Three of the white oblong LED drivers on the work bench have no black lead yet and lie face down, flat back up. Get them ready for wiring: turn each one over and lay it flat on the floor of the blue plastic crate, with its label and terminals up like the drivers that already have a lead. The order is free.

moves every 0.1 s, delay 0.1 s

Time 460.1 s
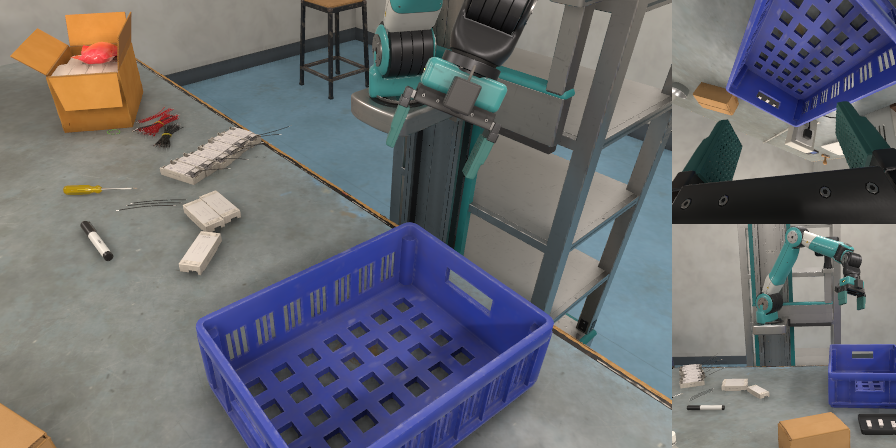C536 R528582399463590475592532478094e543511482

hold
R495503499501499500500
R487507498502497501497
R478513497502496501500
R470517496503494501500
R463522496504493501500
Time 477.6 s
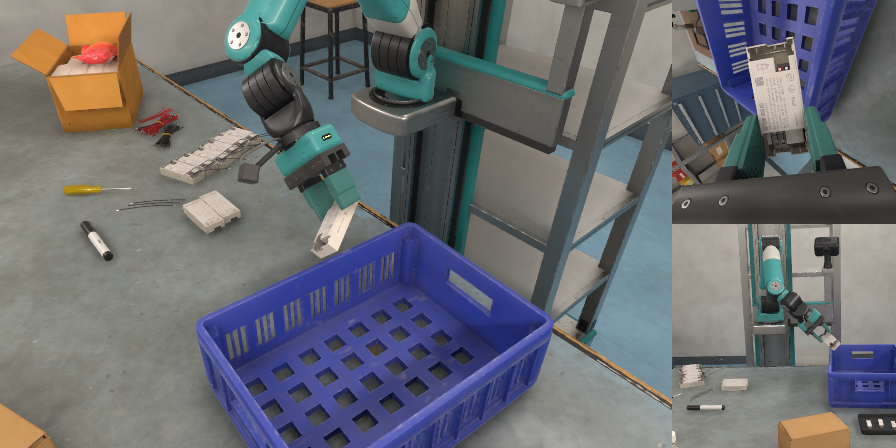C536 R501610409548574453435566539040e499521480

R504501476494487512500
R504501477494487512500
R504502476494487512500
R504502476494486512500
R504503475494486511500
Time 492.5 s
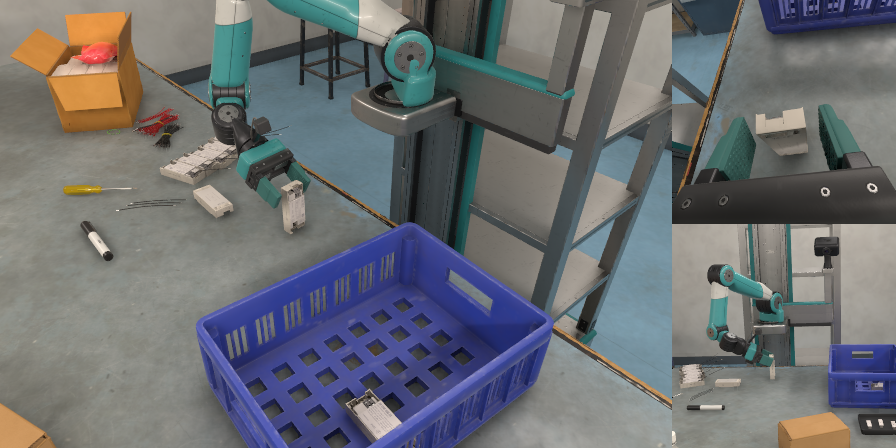C536 R479638467564545438430500429064e457548516

R501500500503500503500
R501500499506500506500
R501500499509500510500
R500500500511500512500
R500500500512500513500
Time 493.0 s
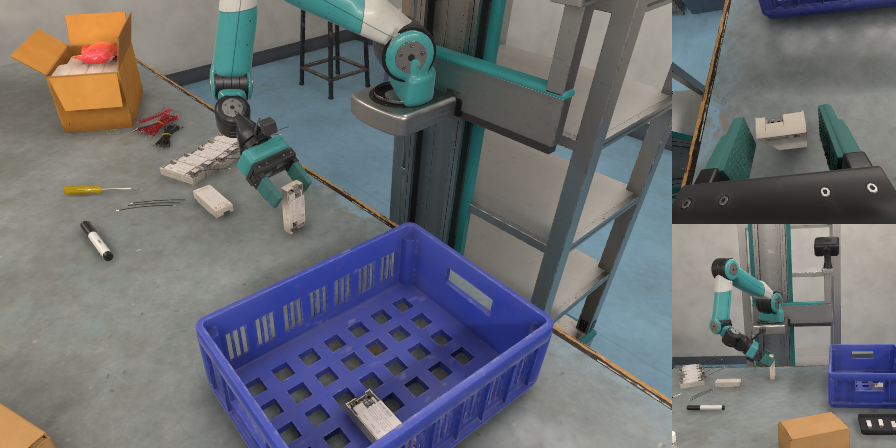C536 R479639467557560444430500429064e463538512

R500501499513500513500
R501501499514500513500
R500501500514500514500
R500501500513500514500
R500501500513500514500
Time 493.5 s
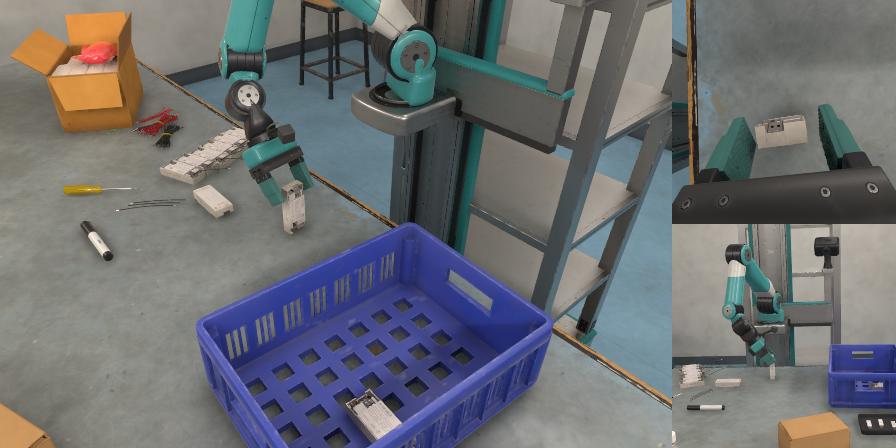C536 R479639467539584462430500429064e476525503

R500501500514500514500
R500500500514500514500
R500500500513500514500
R500501500513500514500
R499501500514500514500
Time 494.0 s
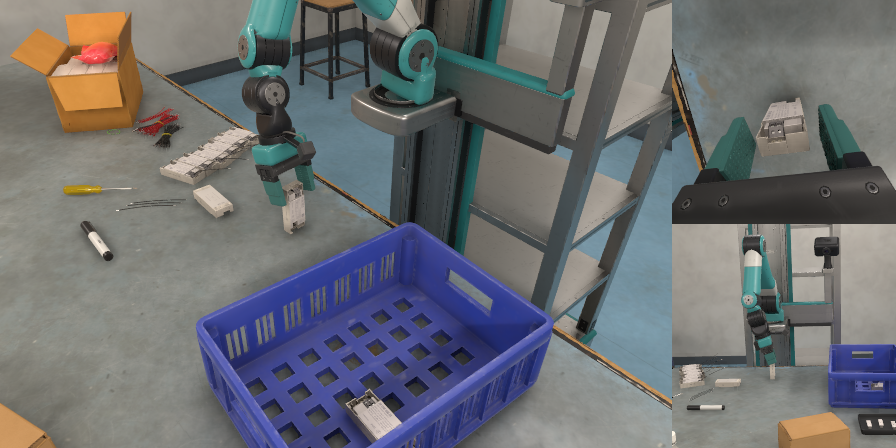C536 R479640467515598484430500429064e491518494

R499500500514500513500
R500500501513500513500
R500500501513500514500
R500501500514500514500
R500501500514500513500
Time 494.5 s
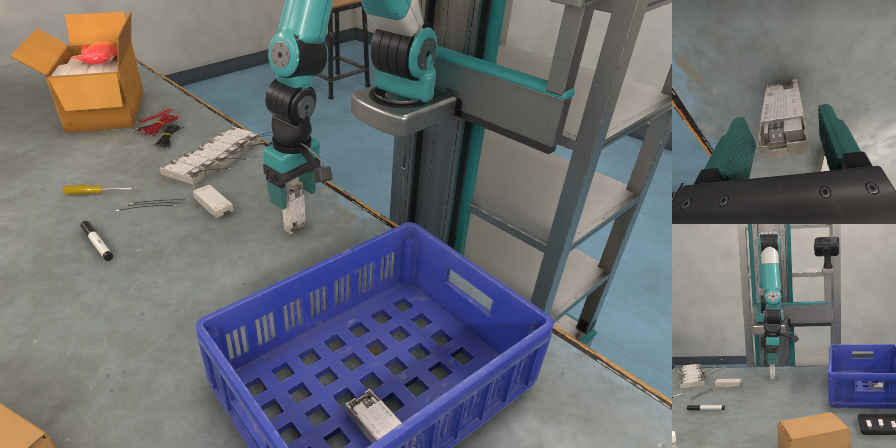C536 R478640467491599509430500429064e502517483

R500500500514500514500
R500500500513500514500
R500500500513500514500
R500501501513500514500
R500500500514500513500
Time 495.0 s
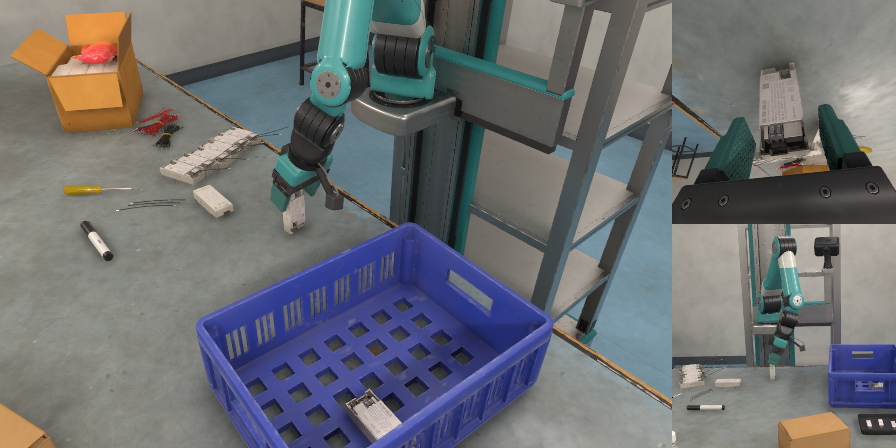C536 R478640468467589532430500429064e512523469

R500500500514500513500
R500500500513500514500
R500500500513499514500
R500501500514499513500
R501501499513500513500
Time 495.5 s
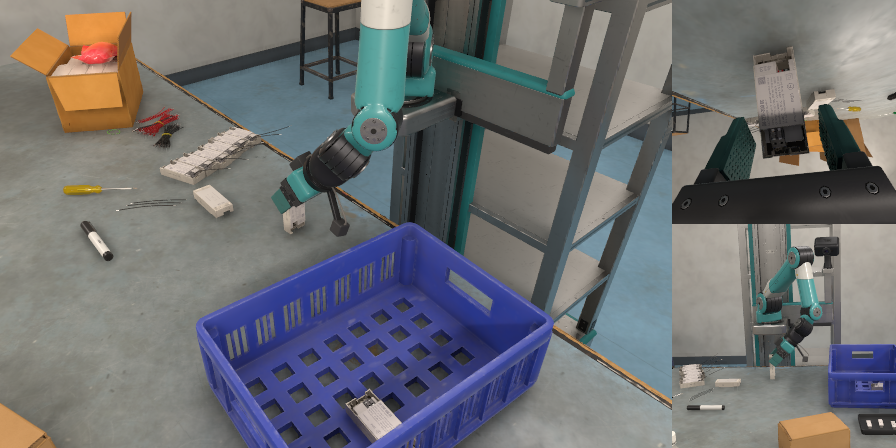C536 R478640468447567552430500428064e521535455

R501500499511500513500
R501500500510500511500
R501500500508500508500
R501500499506500506500
R500500500503500503500
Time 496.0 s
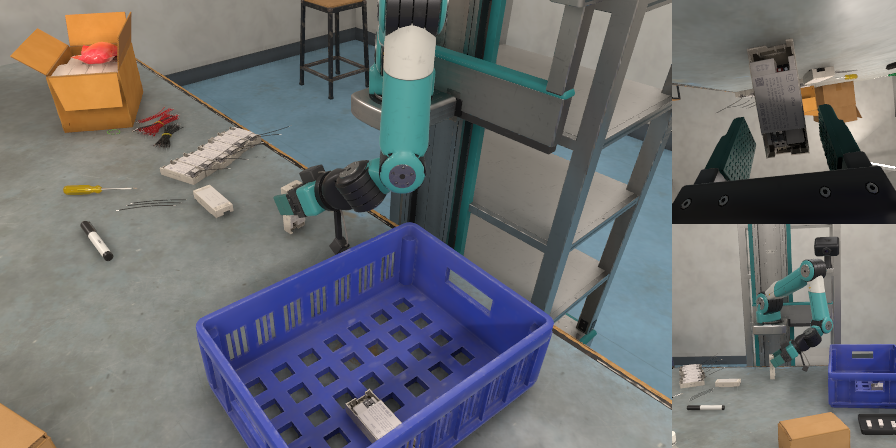C536 R479640467437547561430500428064e527548447

hold
hold
hold
R500500500500500500460
R500500499500500500460
R500500499500500500460
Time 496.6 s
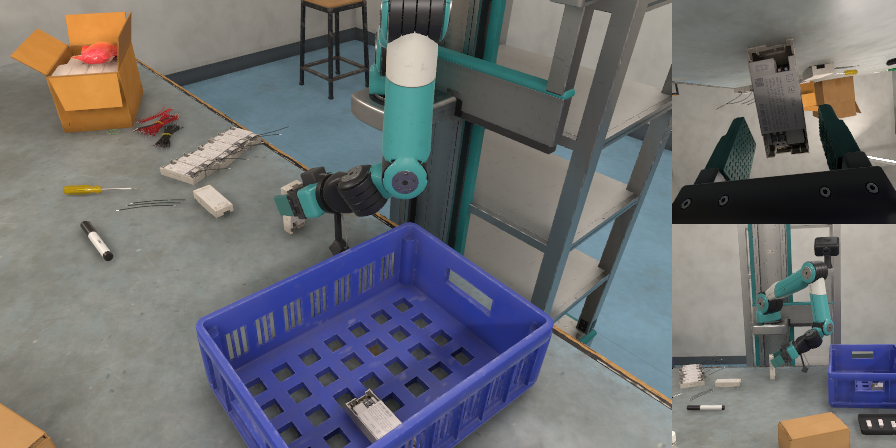C536 R479640467437546562430500429054e527548446

R500500500500500500460
R500500500500500500490
R500500500500500500490
R501494498499500499490
R503483494498500498500
R506473487495500496500
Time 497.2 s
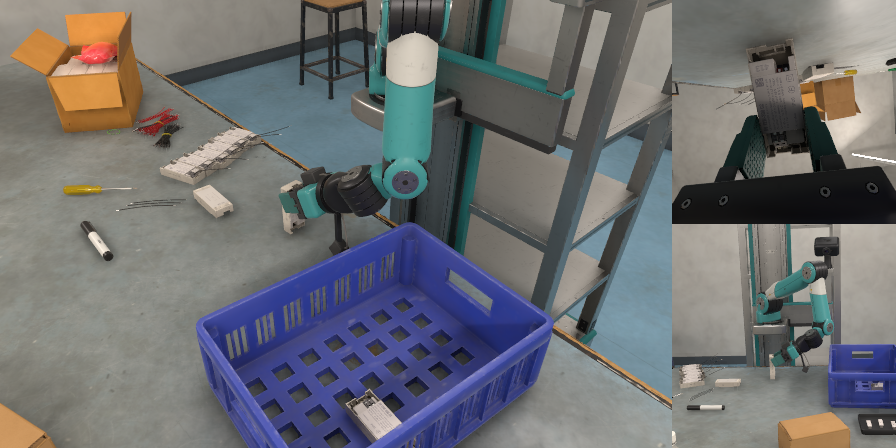C536 R479638466437547561430500428040e528545448

R509467480493501494500
R513462472490501492500
R515461466488500491500
R517462462486501490500
R518466460486501489500
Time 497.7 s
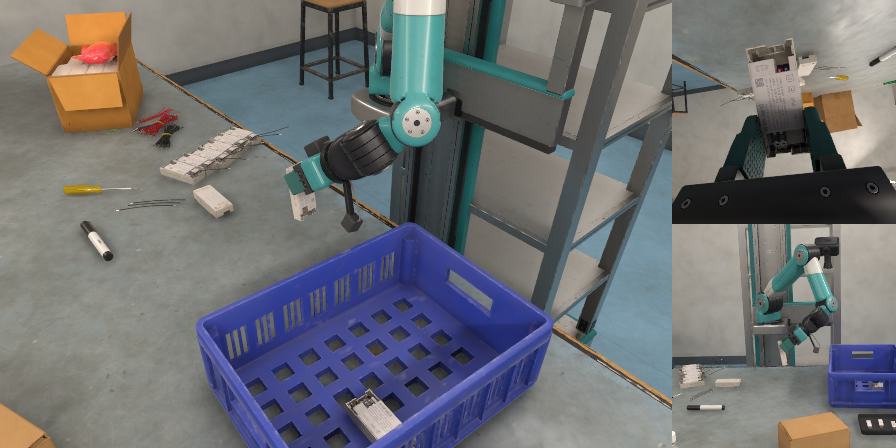C536 R485620453445565552429497429040e531525463

R519471456485501488500
R520478454485501487500
R521483453484502487500
R521488453484502488500
R521492451484502487500
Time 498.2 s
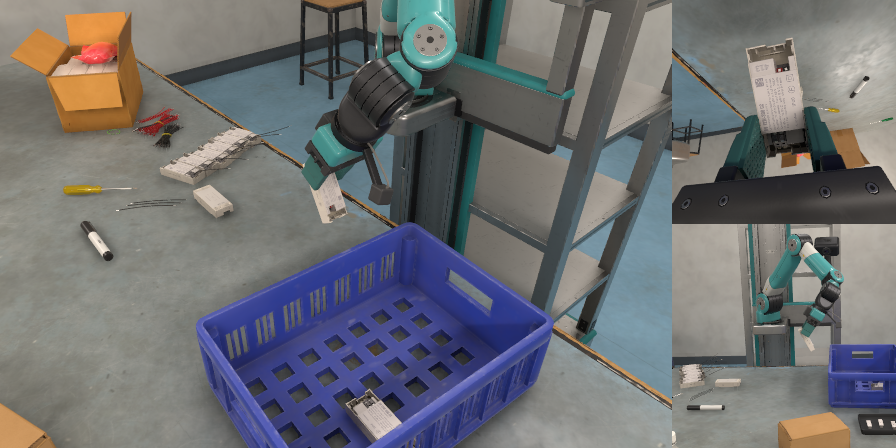C536 R496607429463587532427494432040e531519470

R522495451485501487500
R522498451485501487500
R523500450485502487500
R522502450485502486500
R521503452485502486500
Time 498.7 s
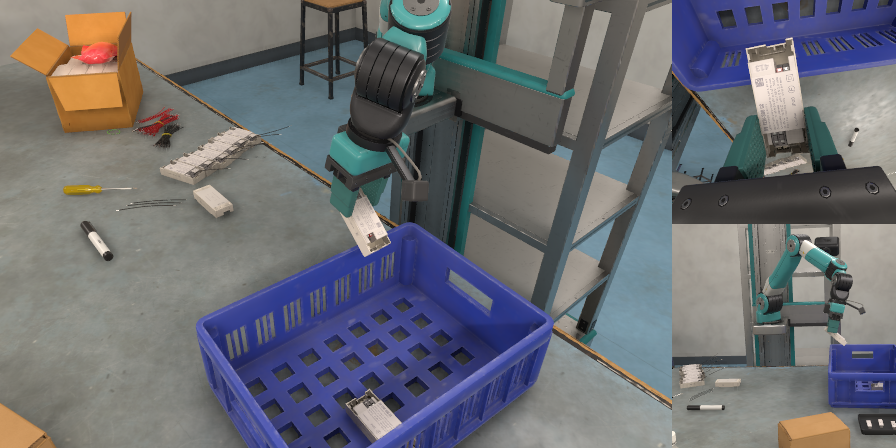C536 R508604403485599508423493436040e528521467

R521506452484502486500
R521508454484502486500
R520512457485502485500
R519516460485502485500
R515521467486502486500
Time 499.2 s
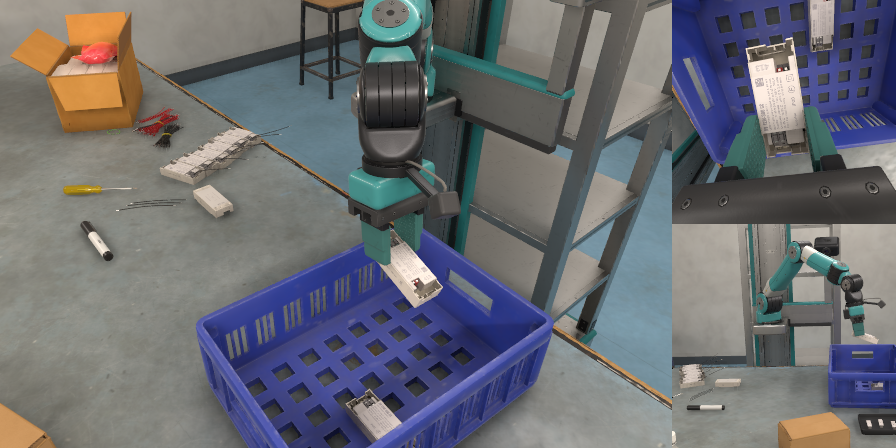C536 R519608379509598481420496440040e522530459

R512524474488501488500
R508525482490501490500
R506523490493501492500
R502518496495501495500
R500510499498501497500
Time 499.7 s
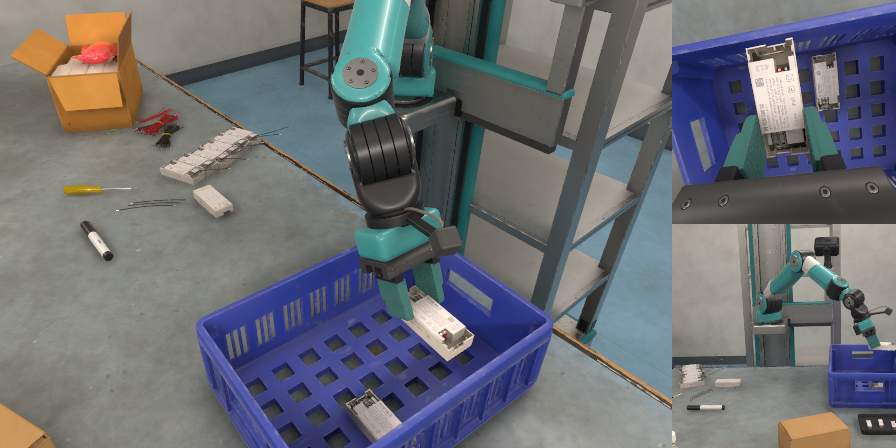C536 R524619369526590464419500442040e518538454

hold
hold
hold
R500511500
R500523500
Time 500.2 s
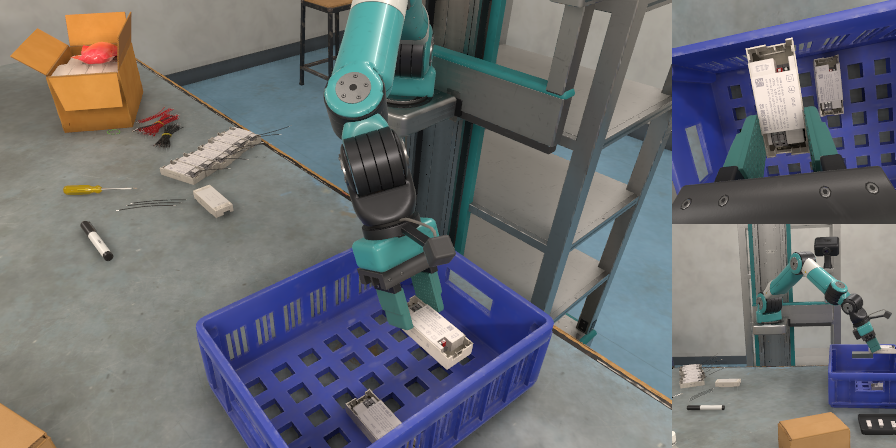C536 R524620368527589462418500442040e518539453

R500535500
R500539500
R500543500
R500541500
R500538500
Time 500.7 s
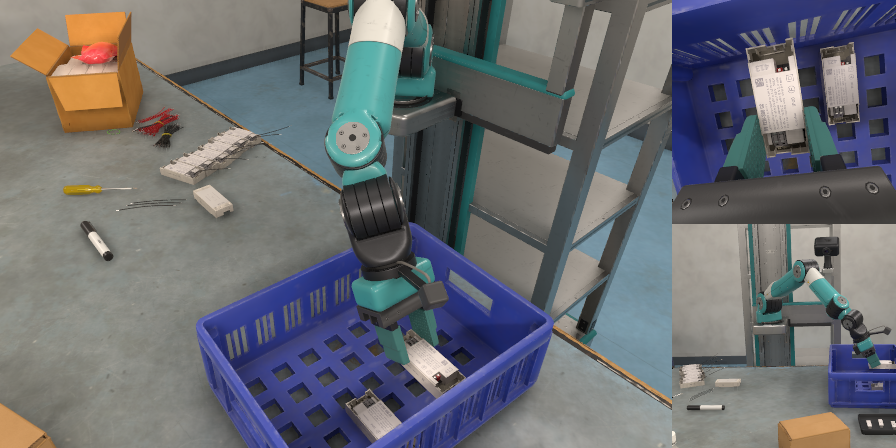C536 R524640368527589463418500442040e517550447

R500529500
R500521501
R500513500
R500507500
R500503500500500500516
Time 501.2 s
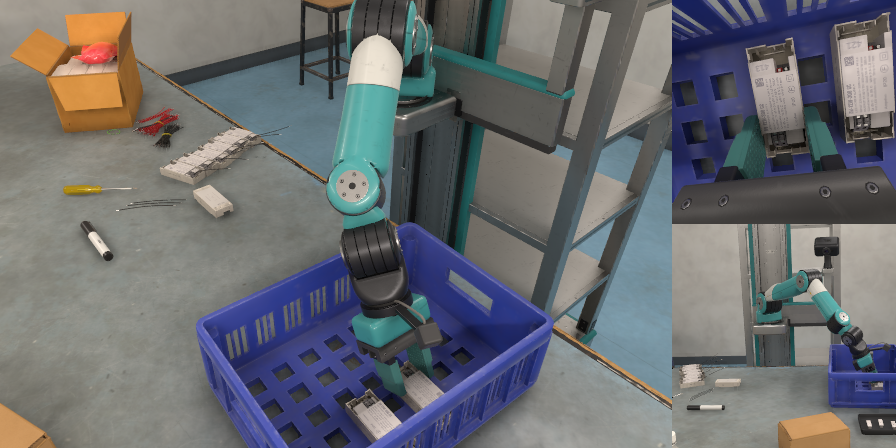C536 R524652368527589462419500442040e516557444

hold
hold
hold
hold
hold
R500488500
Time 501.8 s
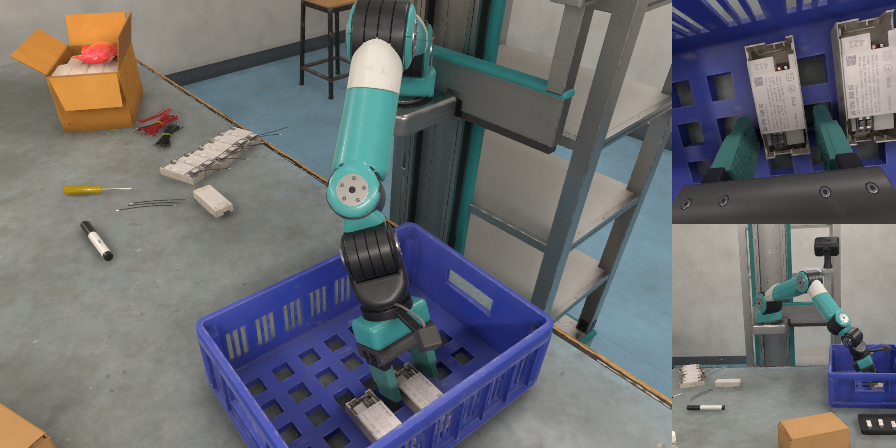C536 R524653368527589463418500442056e516557444

R500474501
R499461501500501500500
R499456501501502500500
R499448502503504499500
R498446504504506499500
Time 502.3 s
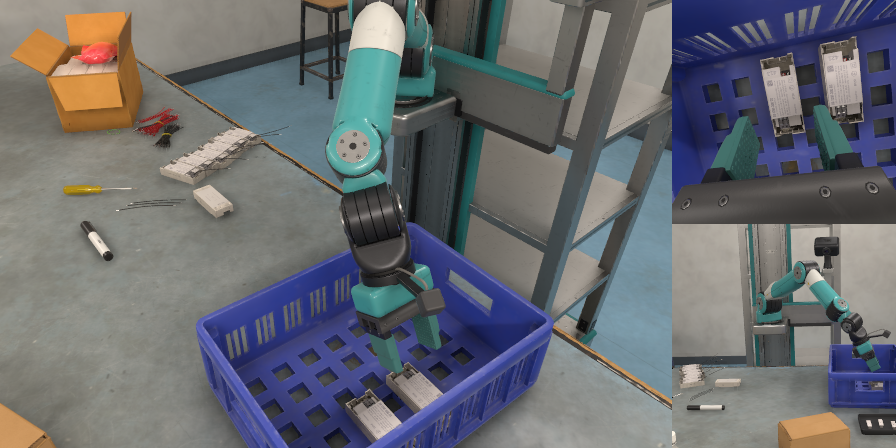C536 R523633369526589463417502445056e517544450

R495451506506510498500
R494456508508514497500
R493471509508516497500
R493482510508516498500
R491492512509517498500
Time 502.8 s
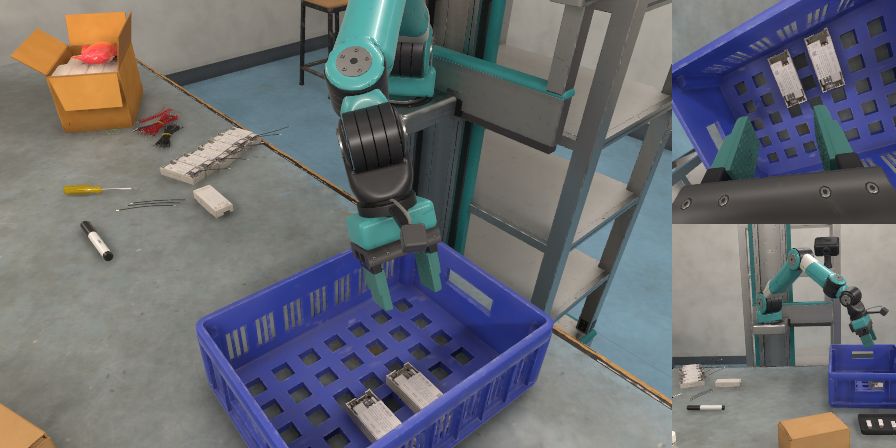C536 R520613373521593469406511468056e519533458

R490496514509517498500
R488498516508518498500
R488498516508518499503
R487499518508517499500
R486498518507517499500
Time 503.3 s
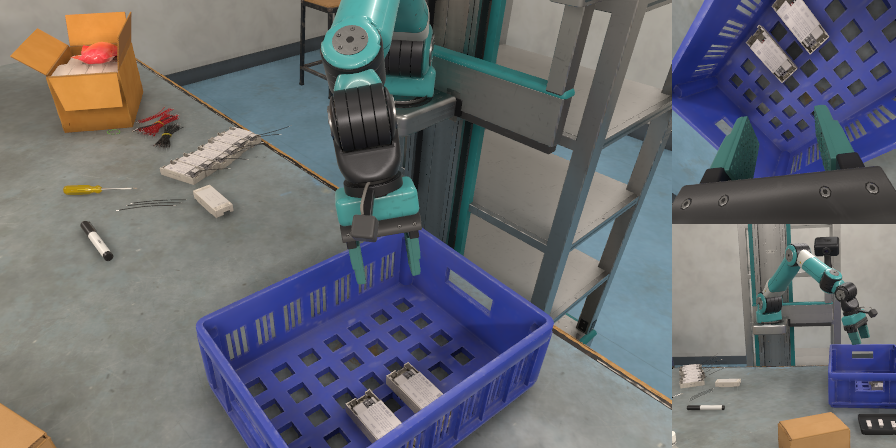C536 R514612382515596477401516502059e518529461

R485499519507518500500
R485499520507518500500
R485499521507518500500
R485499521507518500500
R485499521506518501500
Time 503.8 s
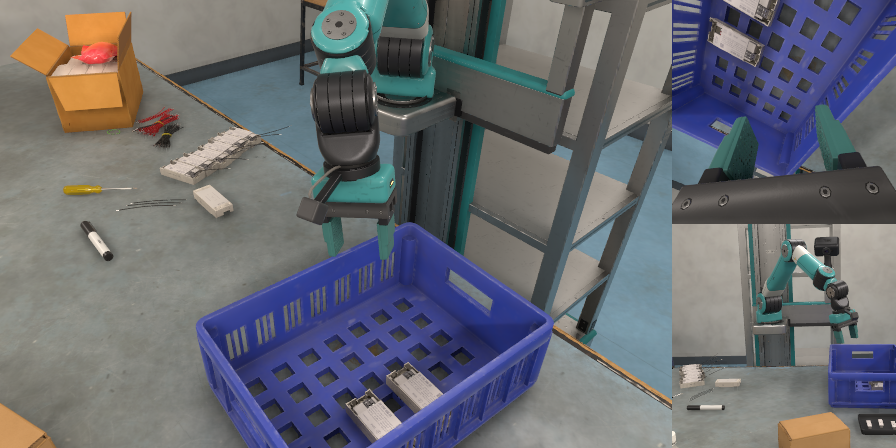C536 R506611392510598485408515536059e517524466

R484500521506518501500
R484499521506518502500
R483500522506519502500
R484499522505519502500
R484500522506519502500
